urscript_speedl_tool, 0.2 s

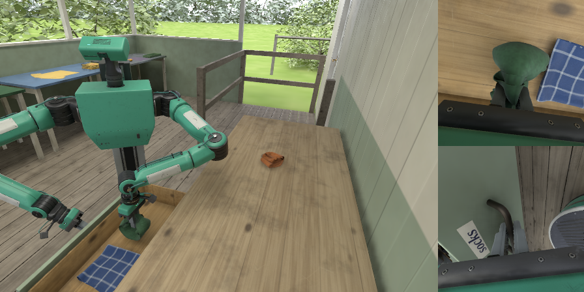R -506 808 734, 77 64 0, -62 75 21, 10. L -326 765 744, 0 100 0, -32 0 -95, 14. Base. Camera 1493, 1 47 88, 100 -3 0

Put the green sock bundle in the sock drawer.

speedl(in_tool([0.000, 0.000, 0.000, 0.00, 0.00, 0.00]), a=5) # right
rq_move(255) # right
speedl(in_tool([-0.003, 0.002, 0.181, 0.02, -0.01, 0.02]), a=5) # left
rq_move(238) # left
set_base([0.000, 0.000, 0.00])
